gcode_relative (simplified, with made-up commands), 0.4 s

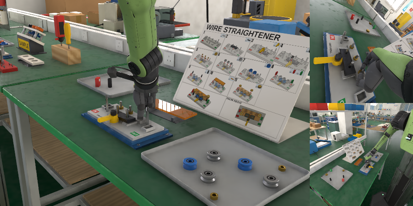R 132 -462 33, -3 2 -100, 99 -15 -3, 4, tips 18 33 107, 19 59 108, 6 45 63, -10 43 56. Base. Camera -775 -412 423, 93 -9 -35, -9 -100 1

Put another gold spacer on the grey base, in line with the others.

G91 G1 X-0.1 Y-0.6 Z1.3 A0.0 B0.0 C0.0 S9.9
M100 (thumb) -1.1 -10.1 4.9
M100 (index) -1.2 10.5 4.0
